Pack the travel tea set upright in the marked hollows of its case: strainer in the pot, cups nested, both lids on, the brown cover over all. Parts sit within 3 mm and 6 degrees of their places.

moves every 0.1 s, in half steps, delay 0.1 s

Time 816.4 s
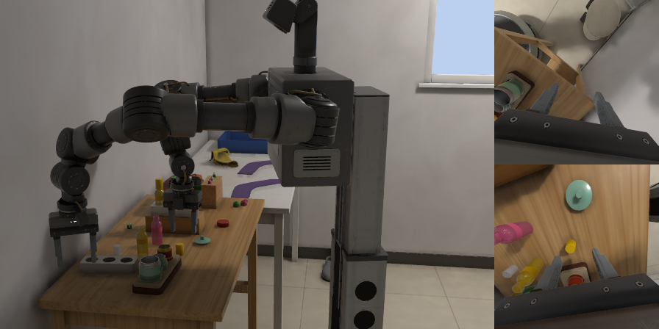C515 R452663667499600500598501479057e437566719 L395646574500600500405500469068e447549550

R549534591e529534587
R538528576e527524572
R528520555
R514512531
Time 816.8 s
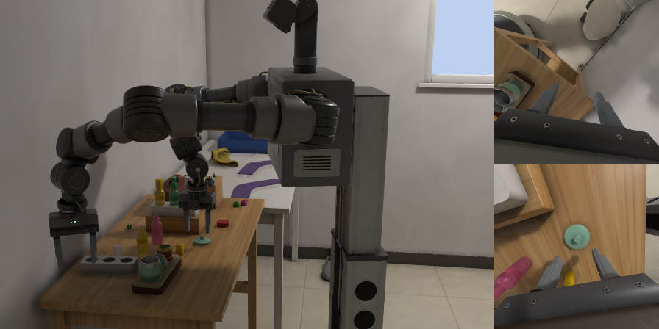C515 R461669685500600500598500479057e443572735 L395646574500600500405500469068e447549550

R508504512
hold
hold
hold
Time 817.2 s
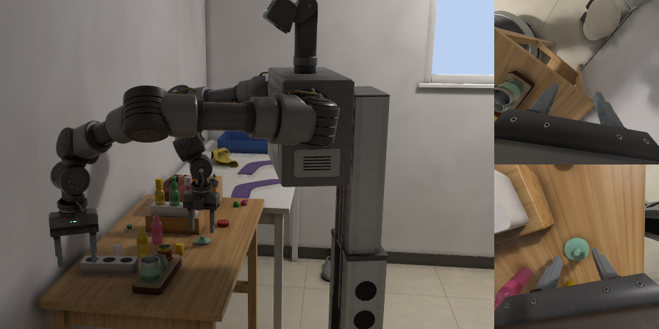C515 R463671689500600500598500479057e444573740 L395646574500600500405500469068e447550550

R499514499499500499476
R500526497
R501534499
R500530500
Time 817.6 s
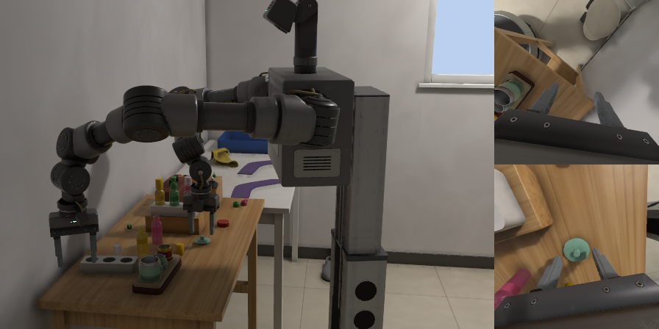C515 R463673689500600500598499479054e445575740 L395646574500600500405500469068e447550550

hold
R500506500
hold
hold
hold
